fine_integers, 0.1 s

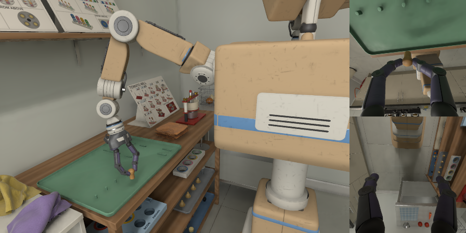R 280 14 330, 0 0 -100, 0 100 0, 126, tips 0 -74 146, 0 74 147. L -171 502 88, -3 -31 -95, 100 -9 0, 17, tips 0 16 145, 0 -17 146. Base. Camera -688 26 518, 83 46 -33, 47 -88 -5
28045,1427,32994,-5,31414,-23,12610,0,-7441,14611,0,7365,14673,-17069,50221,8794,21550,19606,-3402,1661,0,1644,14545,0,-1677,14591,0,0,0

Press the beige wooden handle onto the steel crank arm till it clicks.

28036,1437,32992,-3,31418,-23,12610,0,-7436,14613,0,7360,14675,-17082,50236,8785,21549,19604,-3392,163,0,-406,13640,0,1292,13068,1704,203,1
